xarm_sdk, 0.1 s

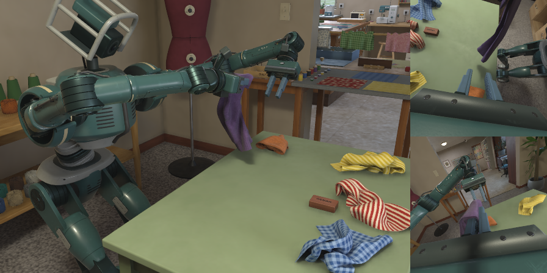R 489 176 1096, 17 97 -18, 98 -19 -10, 4. L 516 345 1023, -4 -67 -74, -100 5 1, 29. Base. Camera 1036 -873 1362, -51 78 -35, 84 54 -2
right.set_servo_cartesian([489.5, 175.7, 1096.1, -151.8, -77.9, 51.2])
right.set_gripper_position(30)
left.set_servo_cartesian([515.8, 344.8, 1022.9, 179.5, -42.1, -92.3])
left.set_gripper_position(223)
base.move(0.0, 0.0, 0.0)

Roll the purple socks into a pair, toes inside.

right.set_servo_cartesian([490.0, 177.9, 1091.2, -126.8, -71.9, 25.5])
right.set_gripper_position(3)
